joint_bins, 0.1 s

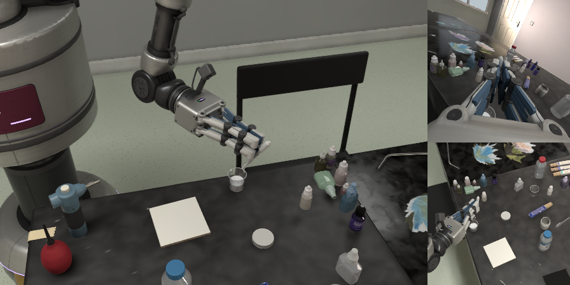R joints -76 83 112 -137 95 3, 315 439 781, 83 55 -11, 56 -82 13, 5. Torso joints 47. Camera 882 199 1299, -73 22 -65, 28 96 0

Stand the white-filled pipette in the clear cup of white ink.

131 131 129 120 134 136 14 128
